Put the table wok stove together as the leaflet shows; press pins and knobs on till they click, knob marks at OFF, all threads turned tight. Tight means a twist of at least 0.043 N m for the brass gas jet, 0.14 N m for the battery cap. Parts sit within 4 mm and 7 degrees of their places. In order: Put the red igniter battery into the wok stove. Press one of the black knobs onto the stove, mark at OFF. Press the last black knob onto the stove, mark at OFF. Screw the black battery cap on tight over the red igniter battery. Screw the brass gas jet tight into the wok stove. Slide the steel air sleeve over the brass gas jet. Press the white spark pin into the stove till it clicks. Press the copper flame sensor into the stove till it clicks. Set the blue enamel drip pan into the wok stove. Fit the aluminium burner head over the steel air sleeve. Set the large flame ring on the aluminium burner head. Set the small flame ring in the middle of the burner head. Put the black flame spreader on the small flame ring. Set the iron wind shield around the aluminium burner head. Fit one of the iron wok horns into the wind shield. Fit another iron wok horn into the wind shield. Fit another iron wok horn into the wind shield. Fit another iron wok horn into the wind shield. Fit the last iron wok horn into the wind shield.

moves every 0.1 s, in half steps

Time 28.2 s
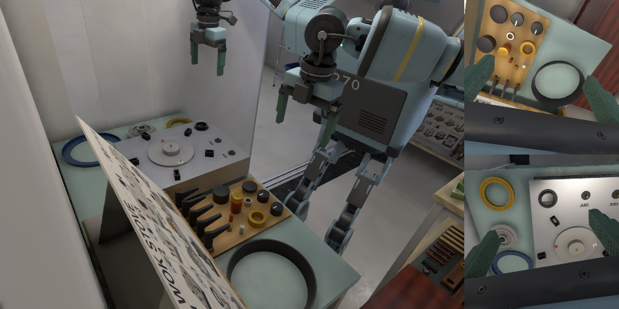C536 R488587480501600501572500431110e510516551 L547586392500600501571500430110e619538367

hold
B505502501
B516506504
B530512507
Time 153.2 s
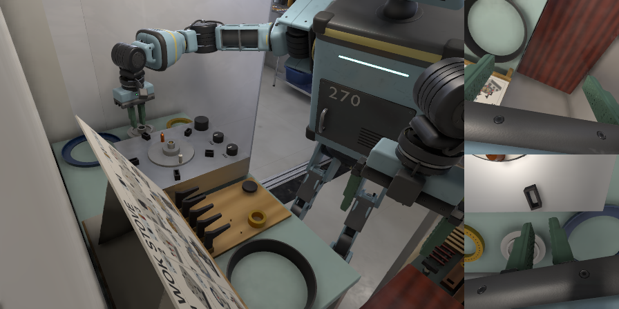C536 R433629455501600500427501432020e482572514 L565586325500600501575501434110e642541323

R411534538500588502500e487510459
R427546531500572502500
R451560521502544502500
R473562511502522502500
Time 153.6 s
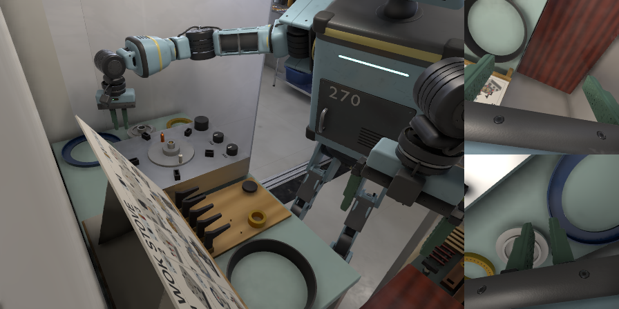C536 R418639461502600500403502478020e480575505 L565586325500600501575501434110e642541323

R489548504
R498530502
R500514500
hold
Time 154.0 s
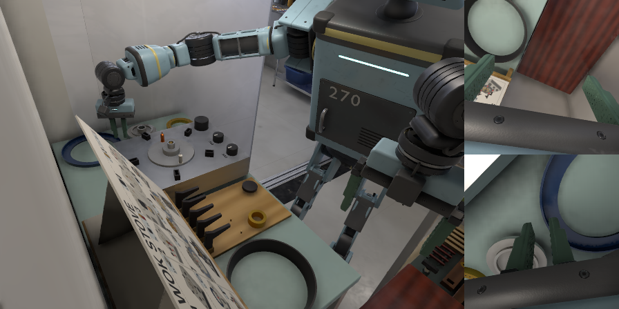C536 R416646462501600500402501481020e480578502 L565586325500600501575501434110e642541323

hold
hold
R498510498500500500495
R497522495502500500500
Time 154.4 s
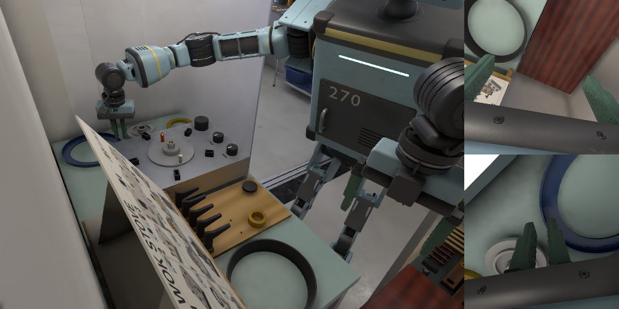C536 R416647462501600500402501481015e480579502 L565586325500600501575501434110e642541323

R499536496
R500546498
R500544502
R500534500
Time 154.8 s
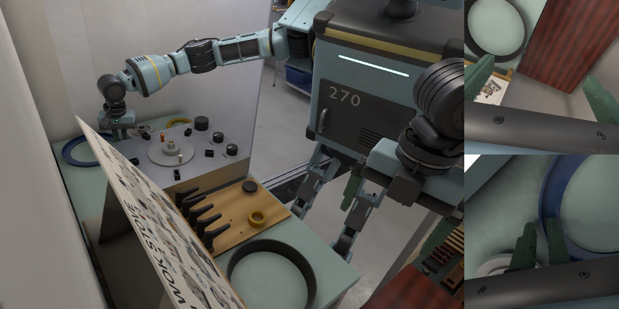C536 R416656462501600501402501481015e481582498 L565586325500600501575501434110e642541323

R500518500
hold
hold
R500500500500500500485
hold
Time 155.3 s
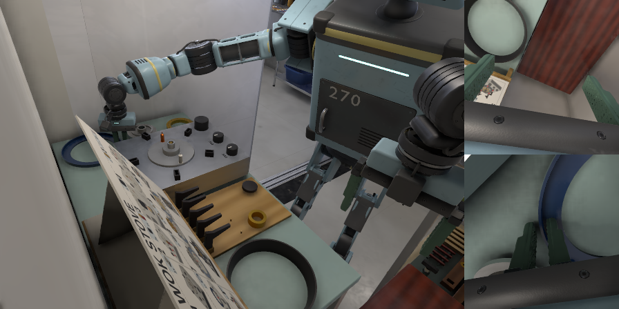C536 R416658461500600501402501481012e481583497 L565586325500600501575501434110e642541323

hold
hold
R500486500
R500460500
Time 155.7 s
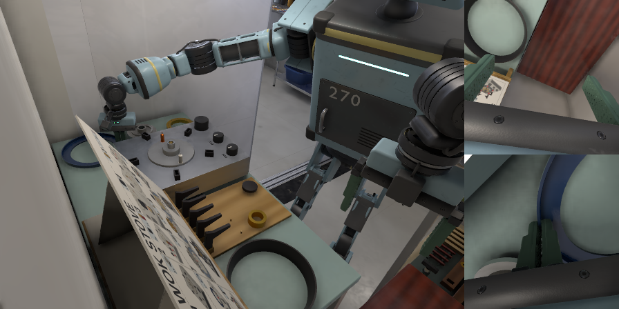C536 R416657462501600501402501481004e481583498 L565586325500600501575501434110e642541323

R498428500
R500404500
R508400500500486500500e496456532
R521410498500464500500
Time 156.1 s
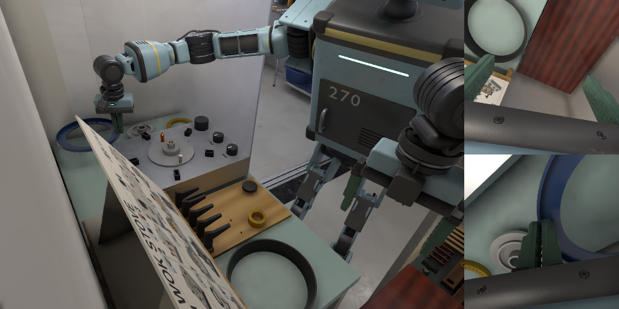C536 R417638461500600501403501477004e480575504 L565586325500600501575501434110e642541323

R533426496498446500500
R542442494498438500500
R550456491500434500500
R559468491500434500500
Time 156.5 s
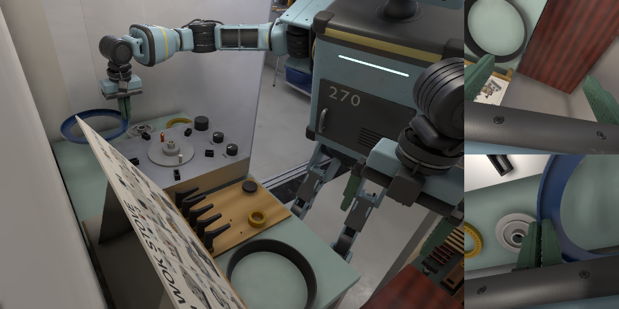C536 R425625460500600501423500437004e482570513 L565586325500600501575501434110e642541323

R563476491500434500500
R567482490498434500500
R567486490498434498500
R567488490500436498500
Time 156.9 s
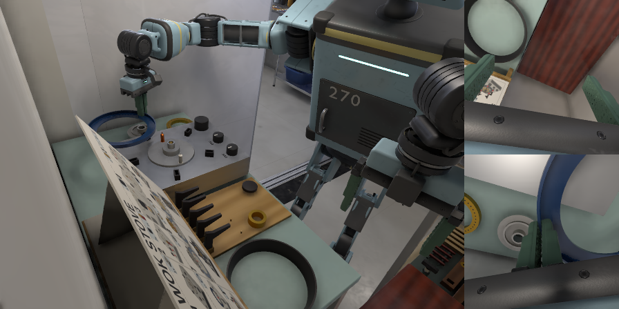C536 R440620458500600500463500407004e484567521 L565586325500600501575501434110e642541323

R567490488500436500500
R569490489498434500500
R567498490498444498500
R561514491500462498500
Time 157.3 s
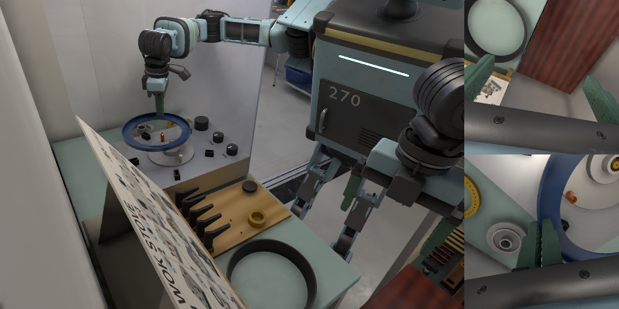C536 R455619456500600500510500400004e487565526 L565586325500600501575501434110e642541323

R544528492500480500500
R519534497498492500500
R504528501
hold
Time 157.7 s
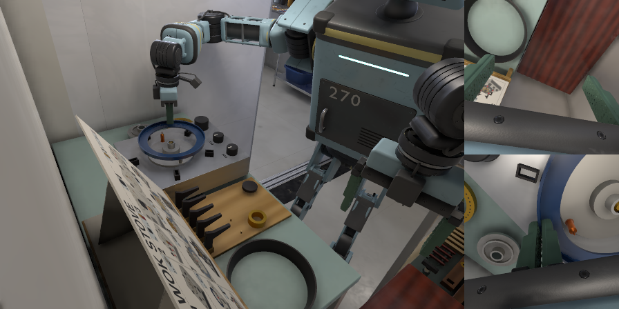C536 R461625456500600500519500402004e488565528 L565586325500600501575501434110e642541323

hold
hold
R498500498
R495506495496500501500
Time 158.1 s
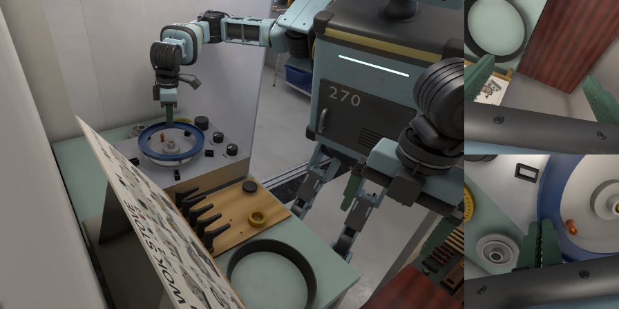C536 R460625455500600500519500402004e487565528 L565586325500600501575501434110e642541323

R493508495
R496508499498502502500
R500510500
R500510500
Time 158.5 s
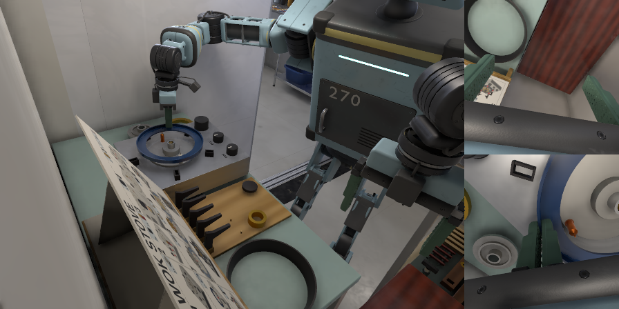C536 R460628455499600499518499402004e488566528 L565586325500600501575501434110e642541323

R500510500
R500512500
R500512500
R502510500
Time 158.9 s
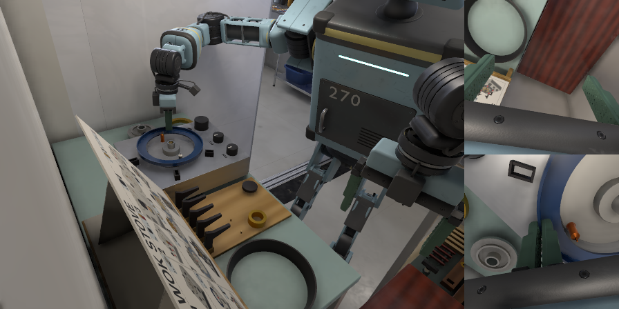C536 R459630455499600499518499402004e488566527 L565586325500600501575501434110e642541323

R502510498
R500510498
R500510500
R500510500
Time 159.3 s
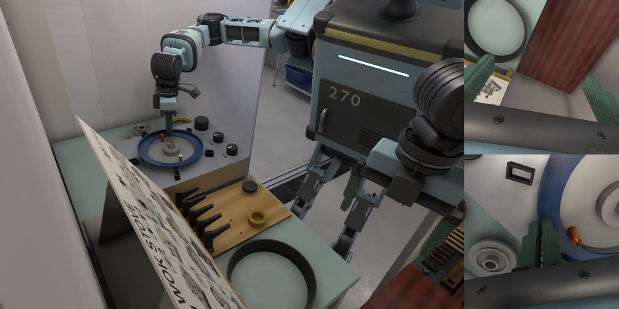C536 R460633455499600499518499402004e487567527 L565586325500600501575501434110e642541323

R500510500
R500510500
R500512500
R500512500
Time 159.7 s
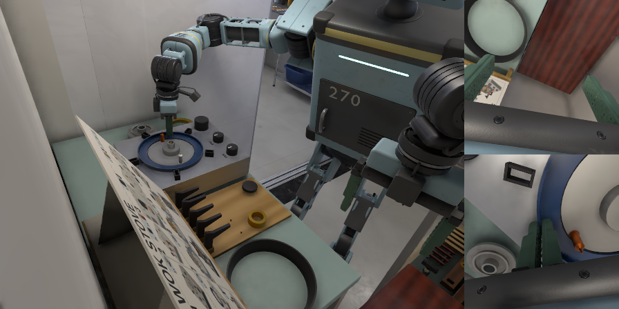C536 R460635455499600499518499402004e487568527 L565586325500600501575501434110e642541323

R500510500
hold
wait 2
R500502500
R500504498
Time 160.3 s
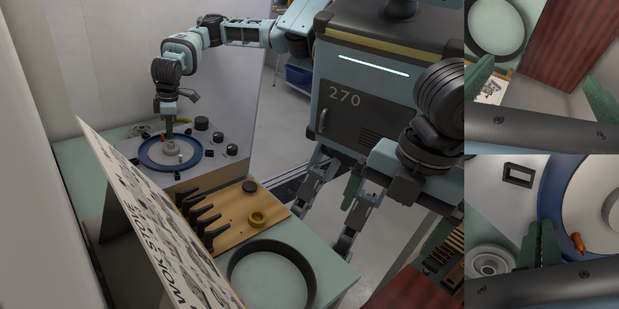C536 R460636455500600498518499402004e487568527 L565586325500600501575501434110e642541323

R500508500e498494498
R500500500
hold
hold
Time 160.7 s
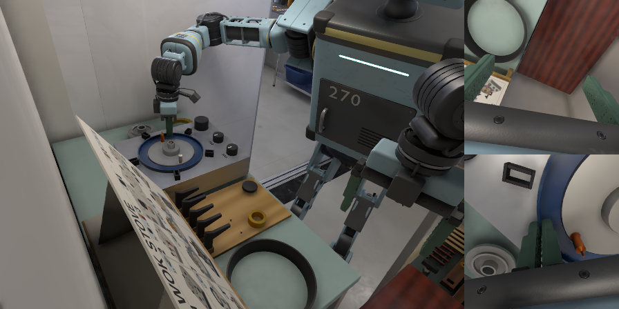C536 R460636455499600498518499402004e487567527 L565586325500600501575501434110e642541323

hold
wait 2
R500500500500500500513
hold
hold
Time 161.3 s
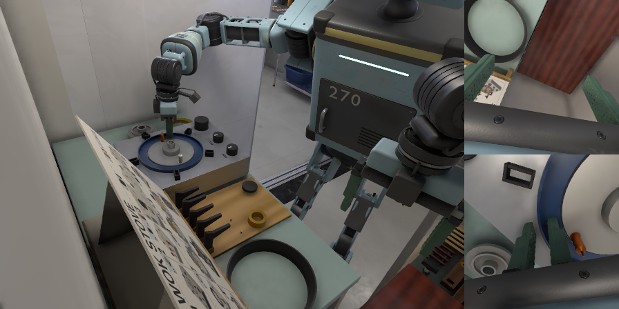C536 R460636455499600499518499402017e487567527 L565586325500600501575501434110e642541323

hold
hold
R500490500
R498478502
R478472518
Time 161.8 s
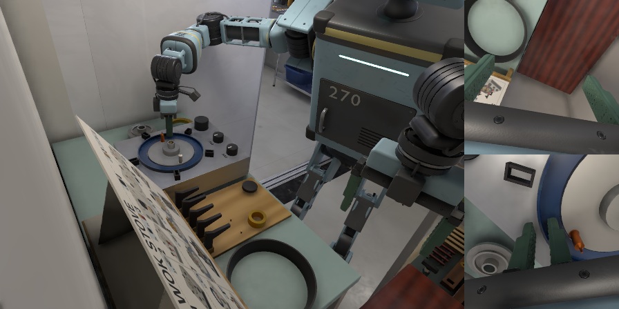C536 R460634455499600498518499402017e487566527 L565586325500600501575501434110e642541323

R458476539500502500500
R436488561500504498500
R419504576502506498500
R411510583502508498500
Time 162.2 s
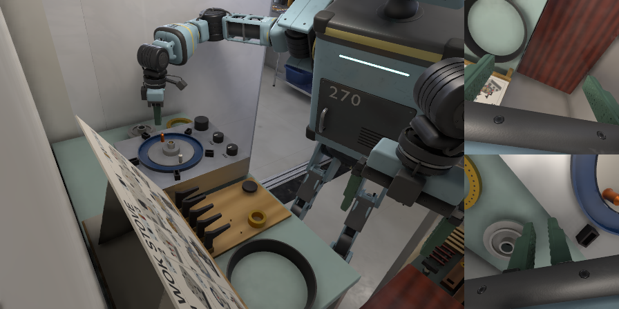C536 R446631467500600499515499401017e489564531 L565586325500600501575501434110e642541323

R414512581502508500500
R426512571502508500500
R441516556
R466524530
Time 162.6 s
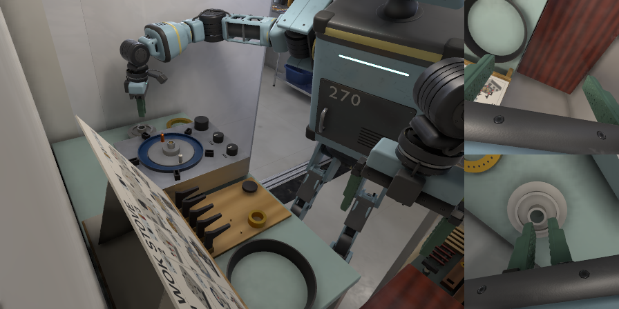C536 R430634483501600500510500401017e489565530 L565586325500600501575501434110e642541323

R488530510
R500522500
hold
hold
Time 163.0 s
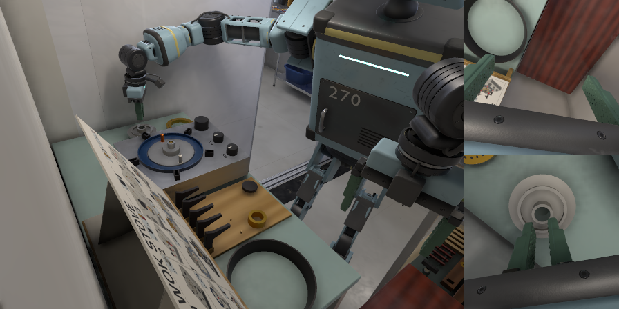C536 R428639484501600500510500401017e488566529 L565586325500600501575501434110e642541323

R500500500
R500502500500500500527
R500510500
R498520498
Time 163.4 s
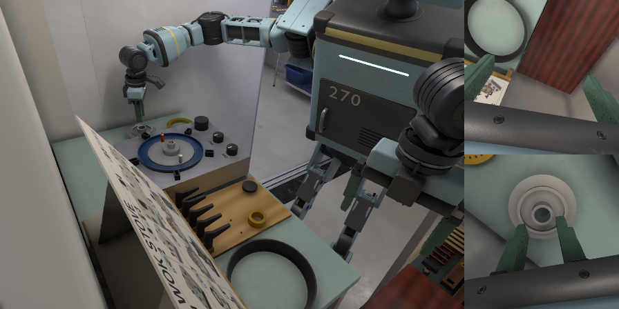C536 R428639484501600500510500401035e488566529 L565586325500600501575501434110e642541323

R498536498
R500552500
R500552500
R500542500500502502500
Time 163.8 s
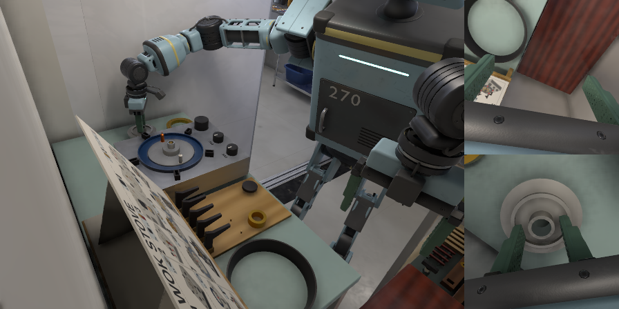C536 R428650484501600500510500401044e487570526 L565586325500600501575501434110e642541323

R500522500
hold
R500500500
hold
R500500500500500500460
